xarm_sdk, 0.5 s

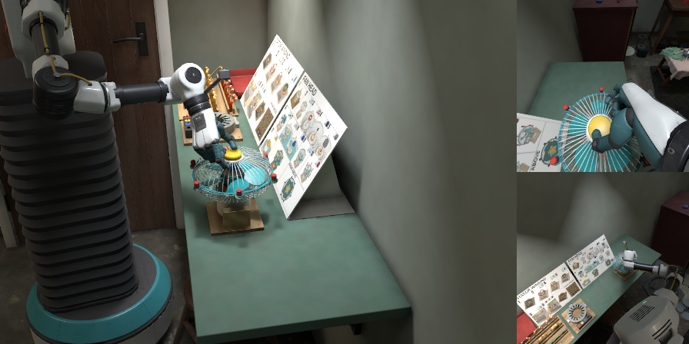R 397 -602 199, 56 -9 -82, -43 -88 -20, 39, tips 16 10 114, 15 84 115, 6 43 74, -10 41 66, -21 39 60. Base. Camera 74 -1760 848, 28 82 -50, 95 -32 -1
arm.set_servo_cartesian([396.9, -601.6, 199.4, -166.4, -32.4, -33.7])
arm.set_gripper_position(342)
arm.move_thumb(15.5, 10.0, 114.3)
arm.move_index(14.9, 83.6, 115.4)
arm.move_middle(6.4, 43.5, 73.8)
arm.move_ring(-9.6, 40.6, 66.5)
arm.move_little(-21.2, 38.6, 60.0)
base.move(0.0, 0.0, 0.0)

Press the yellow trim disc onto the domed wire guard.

arm.set_servo_cartesian([391.5, -621.0, 218.5, -169.0, -28.4, -32.7])
arm.set_gripper_position(608)
arm.move_thumb(10.2, -11.4, 122.5)
arm.move_index(14.9, 102.6, 124.4)
arm.move_middle(6.4, 43.5, 73.9)
arm.move_little(-21.1, 38.6, 60.0)
base.move(-0.2, 0.0, 0.0)
